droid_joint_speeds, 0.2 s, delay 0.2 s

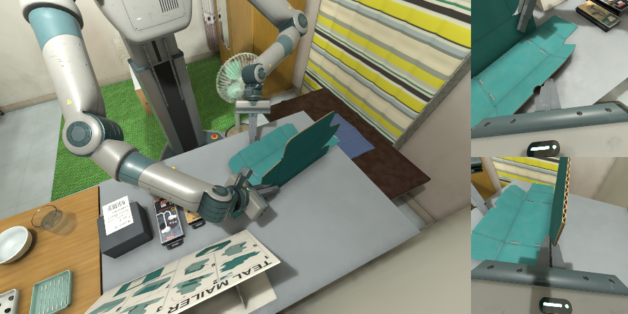R joints 54 17 -69 53 110 -56 -79, 696 25 41, -2 79 -62, 100 1 -2, 2. L joints 30 45 -74 122 16 -55 41, 494 100 23, 49 -41 -77, -64 -77 0, 0. Torso joints 783. Base. Camera 916 -241 661, -51 31 -80, 58 81 -6

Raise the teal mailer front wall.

[0.00, 0.00, 0.00, 0.00, 0.00, 0.00, 0.00, 1.00, 0.23, -0.02, 0.06, -0.06, 0.30, -0.05, -0.10, 1.00, 0.000, 0.000, 0.000, 0.00]
